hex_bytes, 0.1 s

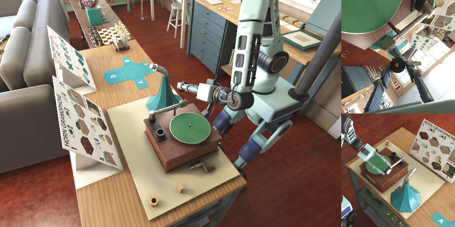R 77 554 699, -56 38 73, -81 -42 -40, 48. Base. Camera 794, 1 72 69, 100 -1 0

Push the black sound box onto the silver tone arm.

85B7FB8168047F9811B7B800800800
